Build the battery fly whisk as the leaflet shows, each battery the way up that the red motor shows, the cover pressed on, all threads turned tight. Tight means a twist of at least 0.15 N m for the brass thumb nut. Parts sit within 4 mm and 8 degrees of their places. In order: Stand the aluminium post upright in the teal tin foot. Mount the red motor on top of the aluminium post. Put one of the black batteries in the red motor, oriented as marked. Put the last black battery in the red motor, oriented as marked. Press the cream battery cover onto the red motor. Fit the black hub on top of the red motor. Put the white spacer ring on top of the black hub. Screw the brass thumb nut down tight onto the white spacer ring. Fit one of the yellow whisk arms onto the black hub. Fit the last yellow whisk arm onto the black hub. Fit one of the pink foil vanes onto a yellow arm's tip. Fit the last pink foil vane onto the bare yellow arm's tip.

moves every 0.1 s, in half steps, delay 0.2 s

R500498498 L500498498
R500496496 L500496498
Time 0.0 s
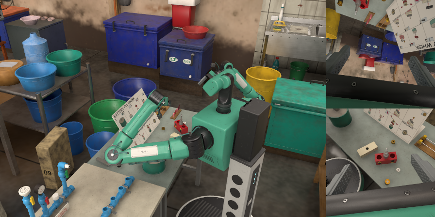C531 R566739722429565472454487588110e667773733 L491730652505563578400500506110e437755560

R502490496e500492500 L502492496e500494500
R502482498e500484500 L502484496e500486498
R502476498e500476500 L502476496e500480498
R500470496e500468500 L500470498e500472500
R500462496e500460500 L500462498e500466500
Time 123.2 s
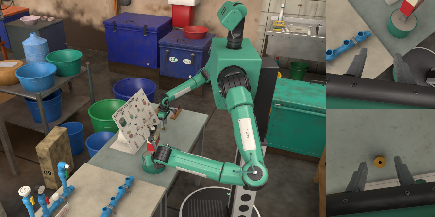C531 R498811716500600500460500408051e578726752 L484747540473571565592500538050e586707473

R502500500
hold
Re490492508
R500498500e474472524
R500498500e460458534
R500498500500498500500e456454534
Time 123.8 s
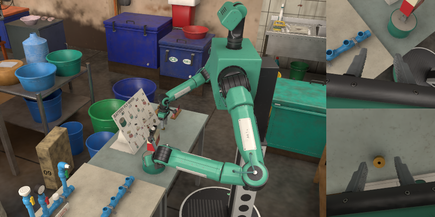C531 R498811715500600500460500408051e577725753 L484748540473571565592500538050e586707473

Re456456530
Re456458524
R502498500e456458520
Re456460518
R500498498e456462514
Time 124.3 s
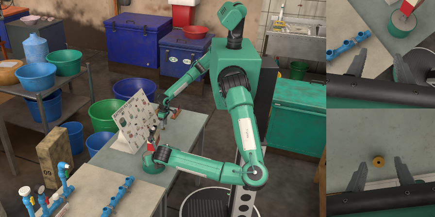C531 R498811715500600500461500408051e567714761 L484747540473571565592500538050e586707473

Re456462512
Re456462508
Re458464506
Re458464504
Re458468500
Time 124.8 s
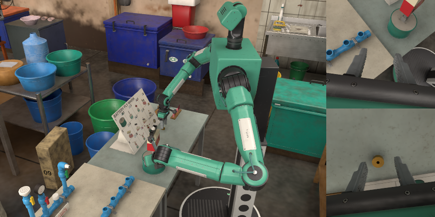C531 R498811715500600500461500408051e555703765 L484747540473571565592500538050e586707473

Re456466498
Re454466496
Re458468494
hold
hold
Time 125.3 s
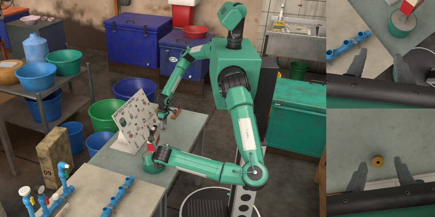C531 R498811715500600500460500408051e544694765 L484748540473571565592500538050e587707473

hold
hold
hold
R500504504
R498510508500498500500
R496518510
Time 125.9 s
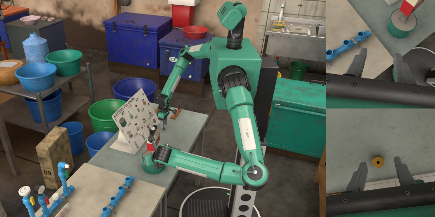C531 R498811715500600500460500408051e541692765 L484747540473571565592500538050e587707473

R496524510
R498526506
R502524504502500502500
R502520502
R502512500
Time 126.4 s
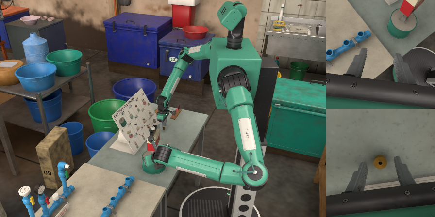C531 R497817718500600500461500408051e540694763 L484747540473571565592500538050e587707473

R500504500
hold
hold
R502498500500500500460
R502498500500500500460
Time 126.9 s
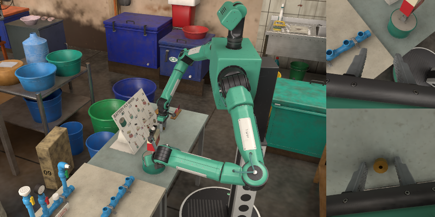C531 R497820718499600500461500408051e540696762 L484747540473571565592500538050e587707473

R502498500500500500460
R502498500500500500476
hold
hold
R502488500
R502474500
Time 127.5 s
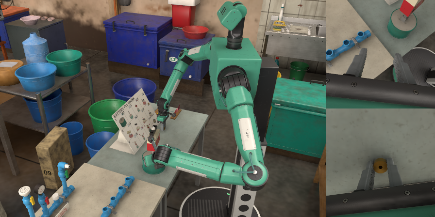C531 R497820718500600500461500408023e540696762 L484747540473571565592500538050e587707473

R500452498500498500500
R498432490e502462520
R494422472500494500500e494462514
R492422448500488500500
R488422432500486500500
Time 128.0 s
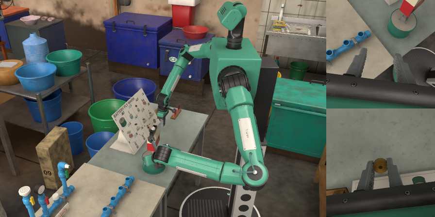C531 R496808716499600500462500407023e541691765 L484747540473571565592500538050e587707473

R484424422500484500500
R484424418500484500500
R486424418500484500500
R486424420500484500500
R486424422500484500500
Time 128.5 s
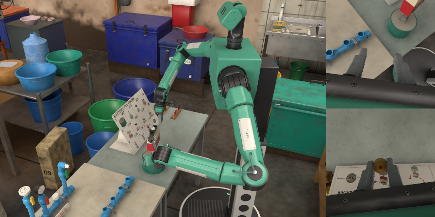C531 R492788697499600501476500403023e535685764 L484748540473571565592500538050e587707473

R486424420500484500500
R486424420500484500500e442482460
R486426418500482500500e438480454
R486430416500482500500e438482448
R490434412500480500500
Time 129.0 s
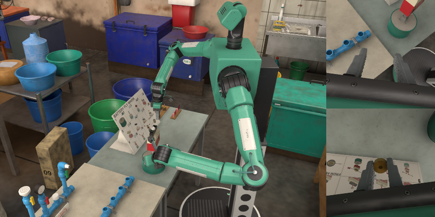C531 R488768675499600501491501400023e522682756 L484748540473571565592500538050e587707473

R492438410500478500500
R492444406500476500500
R492450402500476500500
R492454400500474502500
R494458400500472502500
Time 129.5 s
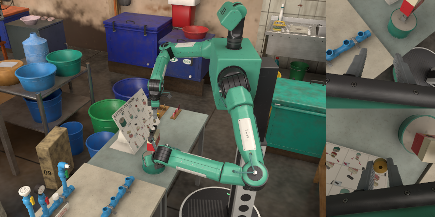C531 R484752651499600501511501401023e505678740 L484748540473571565592500538050e587707473

R498464402500474500500
R498470410498476500500
R498478432498480502500
R500486456498486502500
R502492482
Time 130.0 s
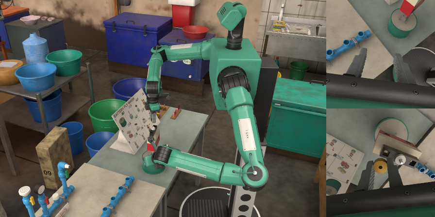C531 R482742625498600501534502406023e492675717 L484748539473571565592500538050e587707473

hold
R502498502500500500500
hold
hold
R504500496
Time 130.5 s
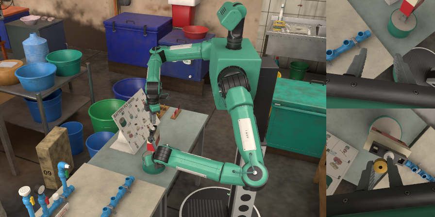C531 R482741620498600501538502407023e490674711 L484747540473571565592500538050e587707473

R506500490
R506500486
R508502484
R506506488
R504508494
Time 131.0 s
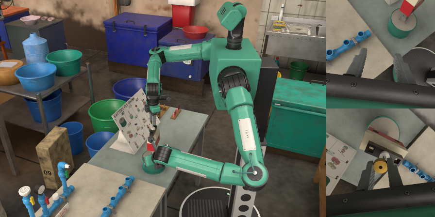C531 R482742618498600501538502407023e489674709 L484748540473571565592500538050e587707473

R504506498500500498500
hold
R502498502500500500500
hold
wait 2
R502498504
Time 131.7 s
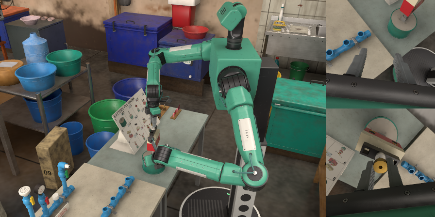C531 R482743616498600501538502407023e489676706 L484748540473571565592500538050e587707473

R504498504
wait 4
R500500502
R500504502
R502508502
R504508502
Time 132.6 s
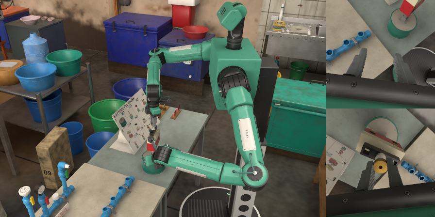C531 R482743616498600501538502407023e489676707 L484748540473571565592500538050e587707473

R502508502
R502510502
R502510502
R502508502
R502498502
